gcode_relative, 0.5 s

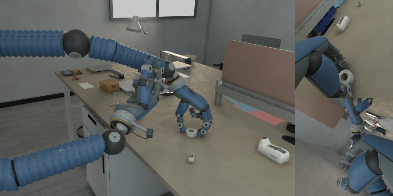R 776 351 385, 6 40 91, 17 90 -41, 30, tips 27 47 198, 41 102 199, 11 103 199, -19 64 107. L 933 575 26, 0 0 -100, -100 0 0, 60, tips 26 -32 198, 42 -117 200, 11 -117 199, -18 -65 107. Camera 968 -557 625, -21 91 -37, 97 23 2

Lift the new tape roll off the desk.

T1 G91 G1 X0.3 Y0.3 Z-0.3 A0.0 B0.0 C0.0 S29.4
T2 G91 G1 X-1.6 Y-1.1 Z1.2 A0.0 B0.0 C0.0 S34.7
T2 M100 (thumb) -0.3 -4.4 0.1
T2 M100 (index) 0.0 7.4 0.1
T2 M100 (middle) 0.9 7.7 0.8
